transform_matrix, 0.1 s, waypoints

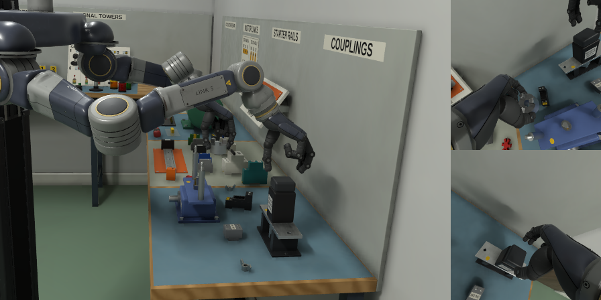R 677 -58 194, 0 0 -100, 94 33 0, 62, tips 15 8 124, 24 85 125, 6 85 125, -10 40 66, -21 39 60. L 482 121 181, 4 -9 -100, -92 -40 0, 24, tips 15 -19 124, 15 -73 125, 6 -45 63, -10 -43 56, -22 -42 51. Base. Camera 730 -1155 529, -17 95 -27, 98 19 5
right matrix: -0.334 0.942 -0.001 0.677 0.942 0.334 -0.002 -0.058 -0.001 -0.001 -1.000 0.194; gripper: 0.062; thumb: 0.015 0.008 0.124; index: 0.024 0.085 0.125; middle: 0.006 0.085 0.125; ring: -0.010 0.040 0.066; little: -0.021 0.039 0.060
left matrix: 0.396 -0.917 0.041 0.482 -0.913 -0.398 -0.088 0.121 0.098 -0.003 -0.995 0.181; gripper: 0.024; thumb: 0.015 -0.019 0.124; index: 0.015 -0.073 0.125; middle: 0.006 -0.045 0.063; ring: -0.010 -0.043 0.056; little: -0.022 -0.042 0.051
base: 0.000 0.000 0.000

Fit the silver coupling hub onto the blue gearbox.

right matrix: -0.343 0.939 0.003 0.677 0.939 0.343 -0.007 -0.058 -0.007 0.001 -1.000 0.194; index: 0.024 0.086 0.125; ring: -0.010 0.041 0.066
left matrix: 0.232 -0.973 0.016 0.444 -0.968 -0.233 -0.097 0.053 0.098 0.007 -0.995 0.161; gripper: 0.010; thumb: 0.017 -0.038 0.120; index: 0.018 -0.055 0.121
